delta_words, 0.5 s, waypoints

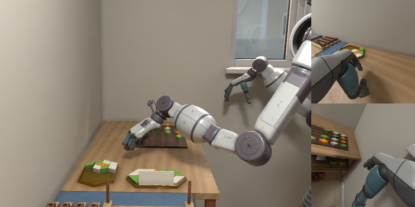R 502 380 2019, 0 100 0, -83 0 56, 119, tips 21 -14 152, 30 130 154, 6 130 155. L -97 519 1494, -28 92 26, 67 -1 74, 19, tips 24 -31 133, 25 -85 136, 9 -54 93. Base. Camera 1384, 0 20 98, 100 -1 0

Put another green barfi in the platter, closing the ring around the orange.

R right 0t500500500 L right 122 down 1 away 145 cw 10 open 1t500499500i500500500m500500500
